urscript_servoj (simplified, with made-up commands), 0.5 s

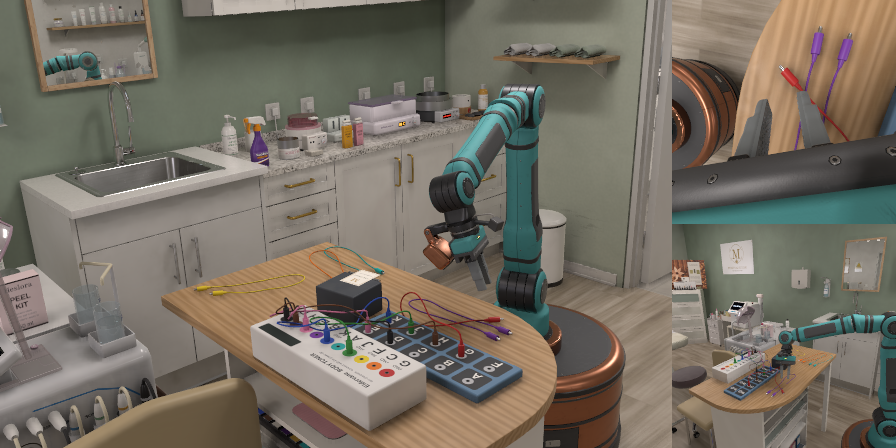R joints -15 2 104 20 76 82, 622 229 93, -10 32 -94, 95 30 0, 28. Base. Camera 1858 1048 740, -65 -69 -32, -71 70 -6
servoj([-0.2628, 0.0298, 1.8192, 0.3540, 1.3231, 1.4317])
rq_move(191)
set_base([0.000, 0.000, 0.0000])

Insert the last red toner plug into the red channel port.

servoj([-0.2417, 0.1020, 1.7895, 0.4637, 1.4487, 1.1218])
set_base([0.000, 0.000, -0.0001])
